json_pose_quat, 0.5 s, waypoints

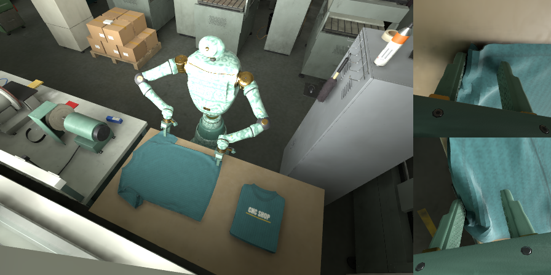R 402 -245 22, 33 -1 -95, 95 0 33, 44. L 484 237 20, 26 1 -96, 96 1 26, 39. Base. Camera 1163 387 1283, -55 -21 -81, -38 93 2
{"right": {"position": [0.402, -0.245, 0.022], "rotation": [0.121, 0.699, 0.695, 0.112], "gripper": 0.044}, "left": {"position": [0.484, 0.237, 0.020], "rotation": [0.089, 0.698, 0.704, 0.099], "gripper": 0.039}, "base": [0.000, 0.000, 0.000]}

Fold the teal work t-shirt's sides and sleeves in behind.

{"right": {"position": [0.408, -0.245, 0.016], "rotation": [0.030, 0.708, 0.705, 0.027], "gripper": 0.043}, "left": {"position": [0.487, 0.236, 0.016], "rotation": [0.025, 0.702, 0.711, 0.029]}}
